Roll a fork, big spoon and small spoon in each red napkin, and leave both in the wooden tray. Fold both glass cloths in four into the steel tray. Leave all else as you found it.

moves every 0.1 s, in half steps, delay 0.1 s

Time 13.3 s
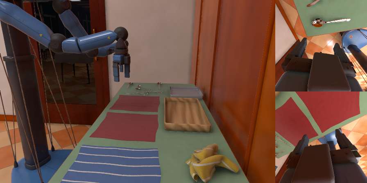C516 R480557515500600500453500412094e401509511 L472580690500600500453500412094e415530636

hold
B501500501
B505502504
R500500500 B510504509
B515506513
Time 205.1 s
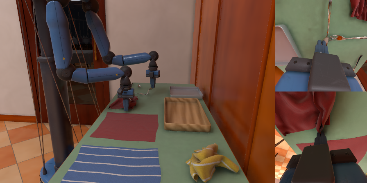C516 R483610534500600500599500486002e408545509 L530597613500600500407500537003e450541615

L533502588500486500500
L533502588502486501500
L532502583502486501500
L528502578501488498500
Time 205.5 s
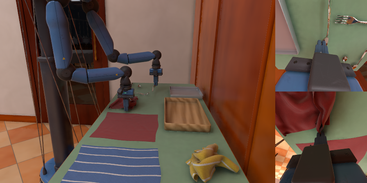C516 R483610534500600500599500486002e408545509 L538598634499600500403499526003e461536623

L524502572501488498500
L519502560500490500500
L515504548500492500500
L511512536503494499500
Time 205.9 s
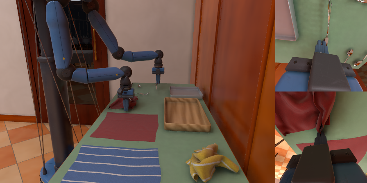C516 R483610534500600500599500486002e408545509 L543598649500600499402500518003e467532629

L507518528503496499500
L503524522500496500500
L504528518
L504526514500498500500
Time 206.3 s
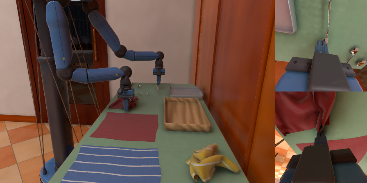C516 R483610534500600500599500486002e408545509 L544603655500600500401500514003e469530631

L500518511500498500510
L501508504
L500502500
hold
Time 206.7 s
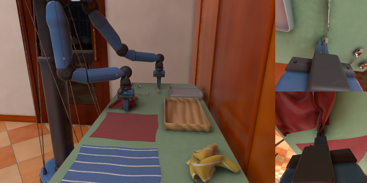C516 R483610534500600500599500486002e408545509 L545607657500600500401500513003e472528633

hold
hold
L500500500500500500513
hold
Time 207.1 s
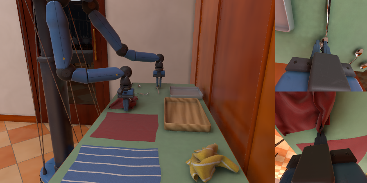C516 R483610534500600500599500486002e408545509 L545607657500600500401500513020e472528632

hold
hold
hold
hold
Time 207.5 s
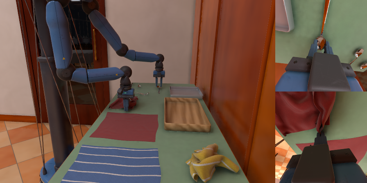C516 R483610534500600500599500486002e408545509 L545607657500600500401500513026e472528632

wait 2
R500500500500500500515 L495478496
R500500500500500500532 L491456490
L489452483
L486460480
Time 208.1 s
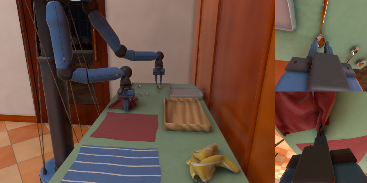C516 R483610534500600500599500486002e408545509 L543600655500600500401500513026e468531631

L480476472
R500496500 L473492463500500500503
R500480500 L464498451
R500464500 L455498440
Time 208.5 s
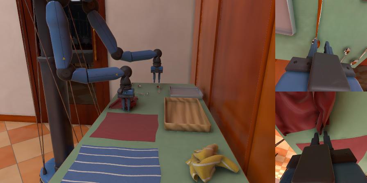C516 R483608534500600500599500486033e407545509 L538597647500600500401500513029e460536626

R498456499 L446498430
R498454499 L440500422500500500504
R501468503 L438500417
R506482508 L435500414
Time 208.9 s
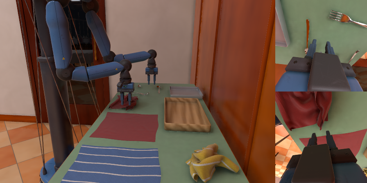C516 R483600534500600500599500486034e407545509 L526596632501600501401501513033e449541621

R510488514 L433500413
R512492519 L433502413499500502503
R515492522 L438502417
R517492523 L441500420497500501500
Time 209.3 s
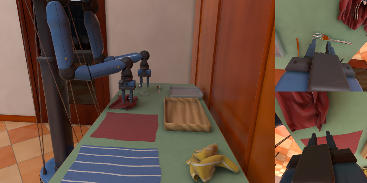C516 R486597538500600500599500487034e411545511 L510596611500600501401500513036e430544615

R515494522 L447500428
R514496520 L452500437497500501504
R513496517 L461500448
R510496514 L471500462
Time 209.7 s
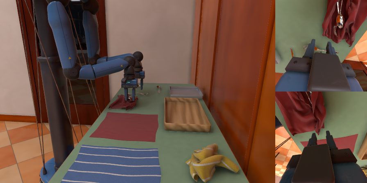C516 R489596543500600500599500487034e416544513 L499596597500600500401500513040e422545616

L486500480500500500500
hold
hold
L500500500
R499500497 L500502500
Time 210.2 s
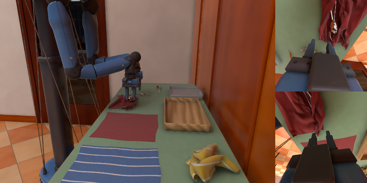C516 R490596543500600500599500487034e416544513 L498596594500600500401500513040e421545616

R490508486 L500512500
R478516471 L500524500500500500496
R475524464 L500534500
R476530466 L500542500
